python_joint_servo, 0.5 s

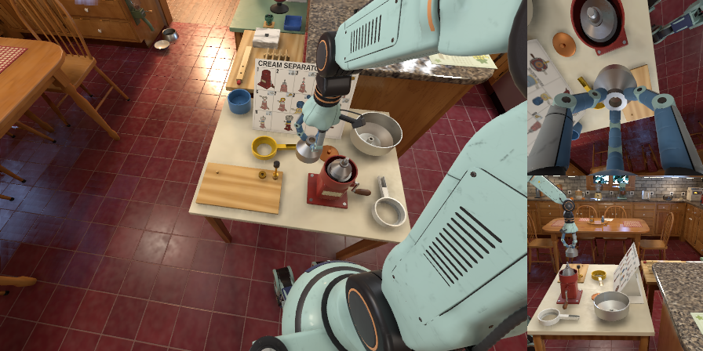R joints 0 7 118 1 48 -114, 389 5 310, 0 1 -100, -40 92 1, 27, tips 0 -21 146, 19 11 146, -18 11 146. Torso joints 283. Base. Camera 36 200 795, 47 -7 -88, -15 -99 0
arm.servo_j([-0.007, 0.117, 2.051, 0.009, 0.841, -1.984])
arm.gripper.move(0.027)
arm.move_thumb(0.000, -0.021, 0.146)
arm.move_index(0.019, 0.011, 0.146)
arm.move_middle(-0.018, 0.011, 0.146)
torso.move(0.283)
base.move(0.000, 0.000, 0.000)

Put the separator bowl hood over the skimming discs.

arm.servo_j([0.265, 0.043, 2.085, 0.043, 0.891, -2.276])
arm.gripper.move(0.012)
arm.move_thumb(0.000, -0.006, 0.138)
arm.move_index(-0.001, -0.001, 0.134)
arm.move_middle(0.002, -0.001, 0.135)
